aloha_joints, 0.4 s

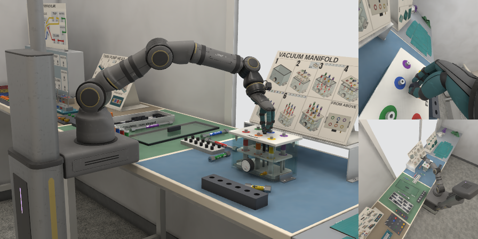R joints 44 51 20 57 -56 72 92, 472 -406 154, -3 -2 -100, -30 -95 2, 12, tips 13 26 104, 18 50 105, 3 50 106. Torso joints 583. Base. Camera -721 -1450 553, 60 76 -23, 78 -62 0
[0.775, 0.892, 0.340, 0.999, -0.975, 1.258, 1.600, 0.15, 0.013, 0.026, 0.104, 0.018, 0.050, 0.105, 0.003, 0.050, 0.106, 0.583, 0.000, 0.000, 0.000]

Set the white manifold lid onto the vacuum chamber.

[0.774, 0.894, 0.340, 1.000, -0.975, 1.257, 1.601, 0.25, 0.013, 0.021, 0.104, 0.018, 0.056, 0.105, 0.003, 0.056, 0.105, 0.583, 0.000, 0.000, 0.000]
